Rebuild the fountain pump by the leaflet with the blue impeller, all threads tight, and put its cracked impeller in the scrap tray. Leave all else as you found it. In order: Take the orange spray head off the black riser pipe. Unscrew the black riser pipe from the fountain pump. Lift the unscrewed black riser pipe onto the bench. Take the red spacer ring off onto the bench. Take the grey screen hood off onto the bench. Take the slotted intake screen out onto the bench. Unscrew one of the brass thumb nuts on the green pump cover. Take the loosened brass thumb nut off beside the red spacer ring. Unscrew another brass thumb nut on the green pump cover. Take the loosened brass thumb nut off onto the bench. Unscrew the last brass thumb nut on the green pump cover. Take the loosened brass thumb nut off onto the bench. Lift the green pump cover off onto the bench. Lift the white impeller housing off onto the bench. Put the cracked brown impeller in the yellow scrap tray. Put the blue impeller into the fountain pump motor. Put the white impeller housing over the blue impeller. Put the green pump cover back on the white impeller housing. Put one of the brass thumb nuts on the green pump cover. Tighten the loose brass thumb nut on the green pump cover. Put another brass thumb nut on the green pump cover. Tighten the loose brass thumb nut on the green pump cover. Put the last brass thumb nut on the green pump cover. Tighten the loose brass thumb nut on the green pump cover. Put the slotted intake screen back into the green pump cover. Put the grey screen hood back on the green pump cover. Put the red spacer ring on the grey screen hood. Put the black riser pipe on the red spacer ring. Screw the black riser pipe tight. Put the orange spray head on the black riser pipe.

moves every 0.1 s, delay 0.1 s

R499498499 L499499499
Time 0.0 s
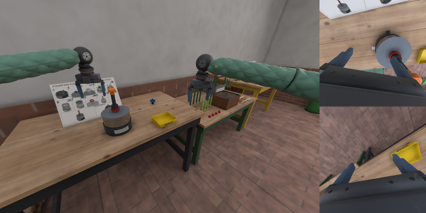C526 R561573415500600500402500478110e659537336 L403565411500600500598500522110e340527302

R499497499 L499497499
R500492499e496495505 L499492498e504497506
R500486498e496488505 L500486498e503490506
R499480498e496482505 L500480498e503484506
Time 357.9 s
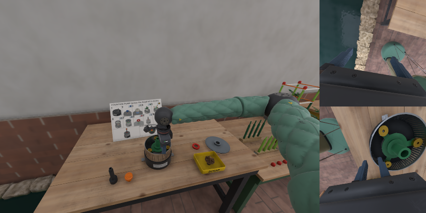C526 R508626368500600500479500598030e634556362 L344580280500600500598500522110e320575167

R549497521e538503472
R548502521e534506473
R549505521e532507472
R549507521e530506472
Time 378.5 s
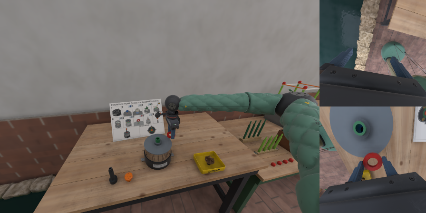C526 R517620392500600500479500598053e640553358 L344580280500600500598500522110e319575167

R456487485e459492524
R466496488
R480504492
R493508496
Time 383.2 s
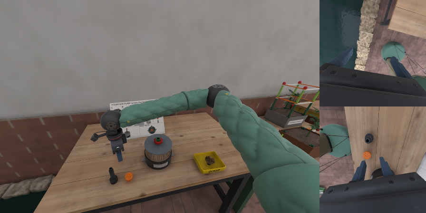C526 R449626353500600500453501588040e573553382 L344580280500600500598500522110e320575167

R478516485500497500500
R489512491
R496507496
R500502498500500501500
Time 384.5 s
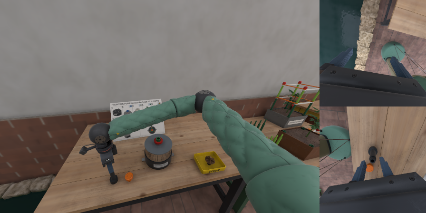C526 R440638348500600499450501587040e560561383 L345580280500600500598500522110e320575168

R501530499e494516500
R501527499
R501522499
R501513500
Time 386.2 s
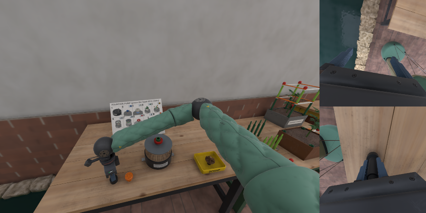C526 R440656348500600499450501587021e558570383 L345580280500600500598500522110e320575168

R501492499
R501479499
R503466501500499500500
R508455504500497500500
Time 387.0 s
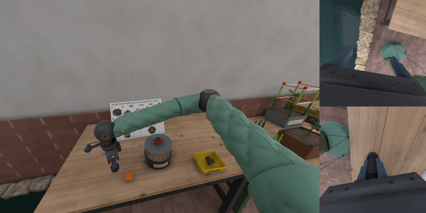C526 R446633351500600500445500583021e567558383 L345580280500600500598500522110e320575168

R532464520500494500500
R535468521500494500500
R538470522500494499500
R537473522500495499500
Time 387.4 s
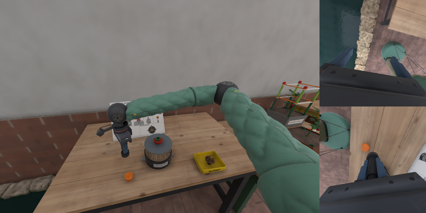C526 R457618359500600500438500579021e584548381 L345580280500600500598500522110e320575168

R538475523500495500500
R539478523500494500500e537493489
R541479524500494500500e537492487
R541481524500494500500
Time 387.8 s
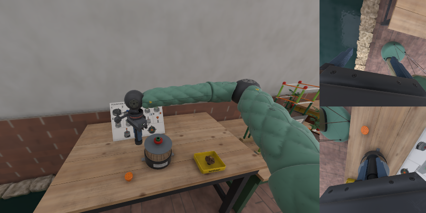C526 R476606371500600500431500572021e602544376 L344580280500600500598500522110e320575167

R541485525500495499500
R540490524500496499500
R533497519500497500500
R521503512
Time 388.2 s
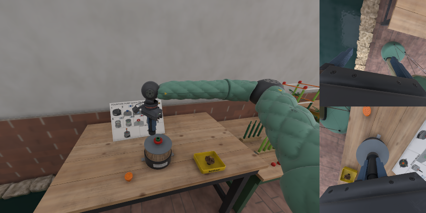C526 R493600382500600499425501566021e619544369 L344580280500600500598500522110e319575168

R511505506
R504503502
R502500500
hold
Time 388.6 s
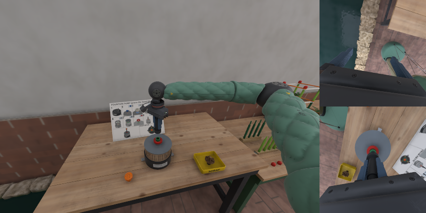C526 R499602385500600499424501565021e624546367 L344580280500600500598500522110e319575167

hold
hold
R501509499e496502503 Le500492501
R501519499
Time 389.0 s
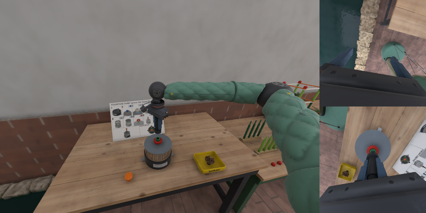C526 R499602386500600499424500565021e624546367 L344580280500600500598500522110e319575167

R501523499
R501524499
R501518500
R501512499501496500500
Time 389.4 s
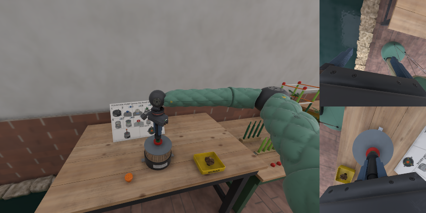C526 R499613386500600499424501566021e624551367 L344582280500600500598500522110e320575167

R502505499501479500500
R502499499500460500500e496502502
R501498499500452500500
R501498499500450500500
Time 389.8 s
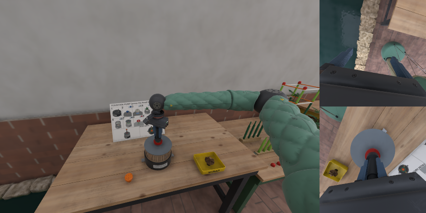C526 R499617386500600500408500539021e624553368 L344582280500600500598500522110e320575167

R501499499500450500500e497503502
R501499500500452500500
R501499499500451500500
R501499499500450500500e497503502
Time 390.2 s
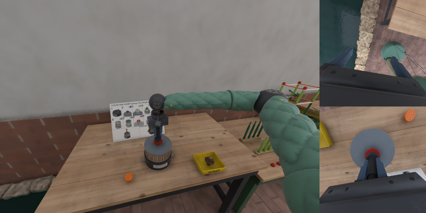C526 R499617386500600500406500465021e624554368 L344582280500600500598500522110e320575167

R501498499500451500500
R501498499500455500500
R501501499500472500500e496501502
R501503499
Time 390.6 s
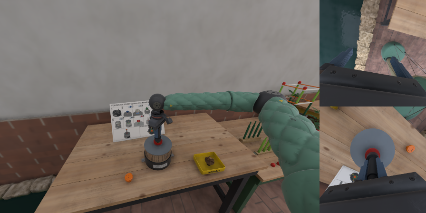C526 R499617386500600500454500411021e624556368 L344582280500600500598500522110e320575167

R501501499
hold
hold
R501501499500523500500
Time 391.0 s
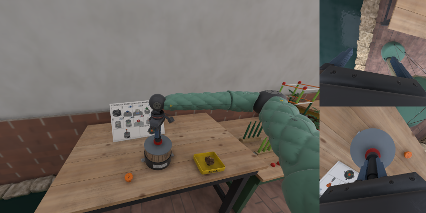C526 R499617386500600500462500407021e624555368 L344581280500600500598500522110e319575167

R501501499500546500500
R501501499500555500500e496500502
R501501499500555500500
R501501499500554500500
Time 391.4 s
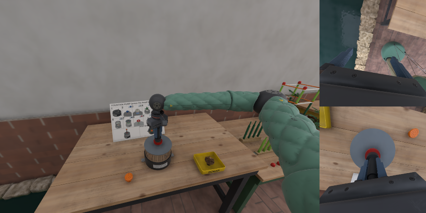C526 R499617386500600500414500448021e624555368 L344581280500600500598500522110e319575167

R501501499500555500500e496499502
R501501499500556500500
R501501499500555500500
R501501499500555500500e495499502
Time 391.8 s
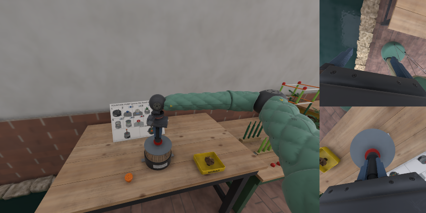C526 R499618386500600500402500518021e624554368 L344582280500600500598500522110e319575167

R501501499500555500500
R501501499500555500500
R501501499500555500500e496500502
R501501499500554500500
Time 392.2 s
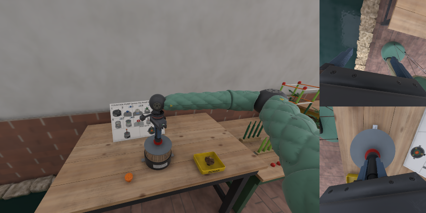C526 R499618386500600500455500589021e624554368 L344582280500600500598500522110e319575167

R501501498500555500500
R501501498500556500500e496500502
R501501498500556500500
R501501498500555500500e496498502
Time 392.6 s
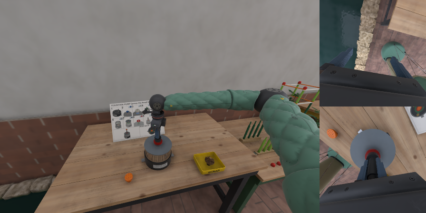C526 R499618386500600500536500593021e624553368 L344582280500600500598500522110e319575167

R501501498500554500500
R501501498500556500500e496498502
R501501498500555500500
R501501498500555500500
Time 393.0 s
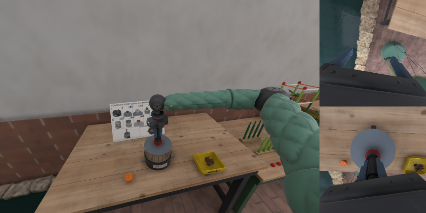C526 R499618386500600500593500537021e624551367 L344582280500600500598500522110e320575167

R501501498500556500500e496499502
R501501498500555500500
R501501498500554500500e496499502
R501501498500555500500
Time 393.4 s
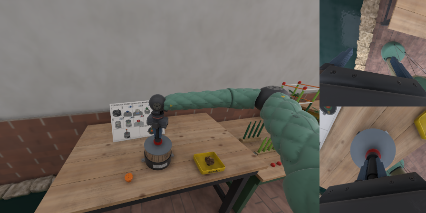C526 R499618386500600500590500457021e623550367 L344582280500600500598500522110e320575167

R501501498500552500500
R501501498500533500500e496499502
hold
R501501498500502500500
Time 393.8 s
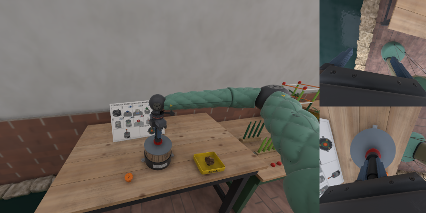C526 R499618386500600500551500414021e623549367 L344581280500600500598500522110e319575167

hold
R501501498500500500512
hold
hold
hold
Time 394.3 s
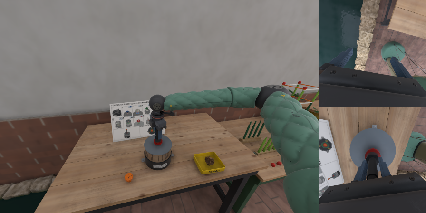C526 R499618386500600500551500414033e623549367 L344581280500600500598500522110e320575167

R501498499500497500500
R501498499500478500500
R501499500500457501500
R501499500500448501500e496504502
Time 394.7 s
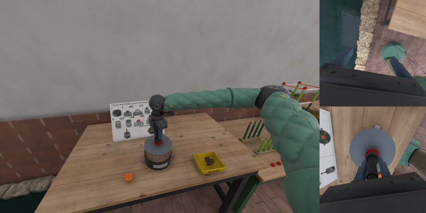C526 R499618386500600500570500428033e623549368 L344581280500600500598500522110e320575167

R501499499500446500500
R501498499501446500500
R501499499500446500500e497503502
R501498499500446500500
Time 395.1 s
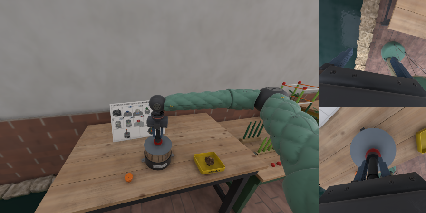C526 R499618386500600500600500503033e624551368 L344582280500600500598500522110e320575167

R501498499500447500500
R502499499500445500500e497504502
R502499500500446501500
R501499499500447501500e496503502
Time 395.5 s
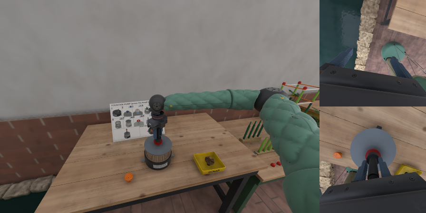C526 R499618386500600500565500576033e624552368 L344582280500600500598500522110e320575167

R501499499500447500500
R501498499500447500500
R501499499500446500500e497503502
R501498500500446500500
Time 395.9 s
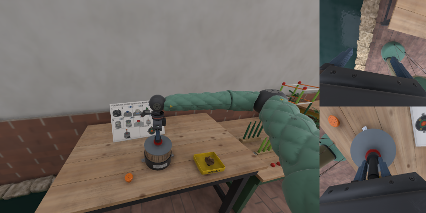C526 R499619385500600499500501600033e624554368 L344582280500600500598500522110e320575167

R501498500500445500500e497502502
R502498499500447501500
R502498499500447500500e497504502
R501499499500446500500
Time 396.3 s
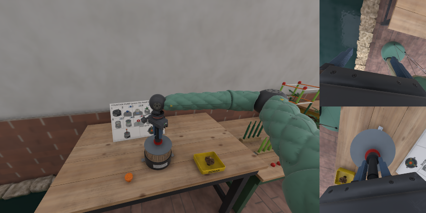C526 R499618386500600500420500560033e624554368 L344581280500600500598500522110e320575167

R501499499500446500500e497501502
R502499499500446500500
R501498500500446500500
R501499500500446500500e497502502
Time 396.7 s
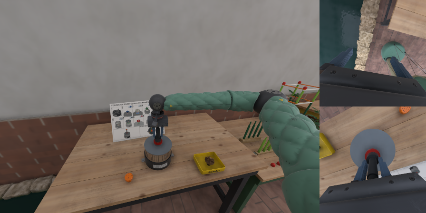C526 R499618386500600500402500481033e624554368 L344582280500600500598500522110e320575167

R501499499500447500500
R501499499500447500500
R501499499500451500500e497503502
R501498499500468500500
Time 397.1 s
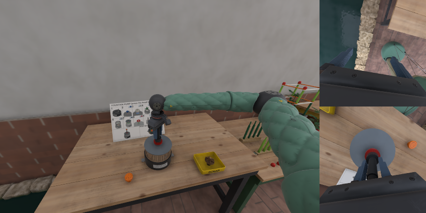C526 R499618386501600500446500416033e624556368 L344581280500600500598500522110e320575167

R501498499
hold
R501499499500500500467
hold
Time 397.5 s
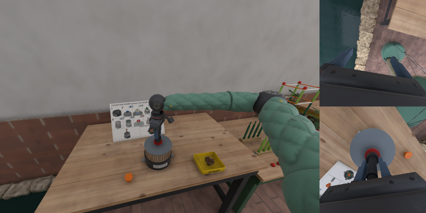C526 R499618386501600500463500407033e624555368 L344582280500600500598500522110e320575167

hold
hold
R501499499500504500500
R501499499500523500500
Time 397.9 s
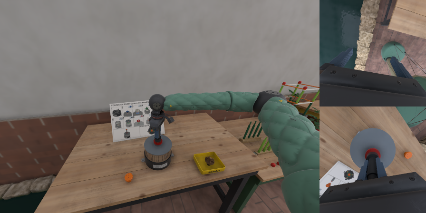C526 R499618386501600500463500407020e624555368 L344582280500600500598500522110e320575166

R501499498501544500500e496499502
R501499498501553500500
R501499498500554500500
R501499498501555500500e498497501
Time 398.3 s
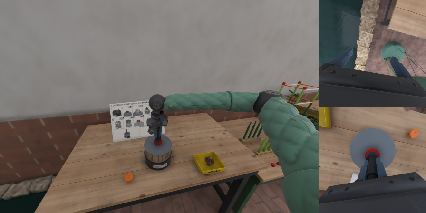C526 R499618386501600499414500449020e624555368 L344582280500600500598500522110e320575166

R501499498501554500500
R501499498500555500500
R501499498500554500500
R501499498500555500500e496497502
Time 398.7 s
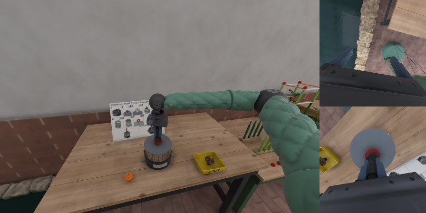C526 R499617386500600499404500528020e624554367 L344581280500600500598500522110e319575167

R501499498500554500500
R501499498500554500500
R501499498500556500500e495500502
R501499498500554500500
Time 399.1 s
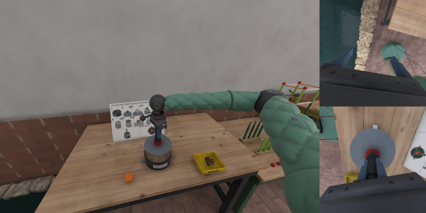C526 R499618386500600500455500590020e624554367 L344582280500600500598500522110e320575166

R501499498500555500500e495497502
R501499499500554500500
R501499499500553500500
R501499499500554500500e495497502
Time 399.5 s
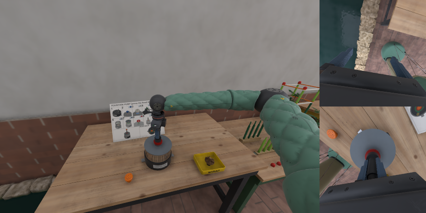C526 R499618386499600500536500593020e624553367 L344582280500600500598500522110e320575166

R501499499499554500500
R501499499499554500500
R501499499500553500500
R501499499500554500500e496496502
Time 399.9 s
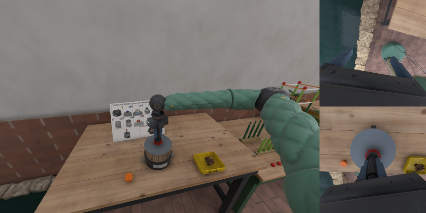C526 R499618386500600500589500546020e624551367 L344581280500600500598500522110e320575167

R501499499499555500500
R501499499500554500500
R501499499500554500500e497500502
R501499499500553501500
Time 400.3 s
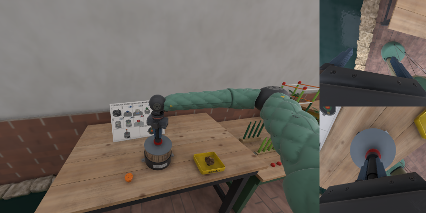C526 R499618386500600501590500456020e624550367 L344582280500600500598500522110e320575167

R501499499500550501500e495498502
R501499499500531501500
R501499499500511501500
hold
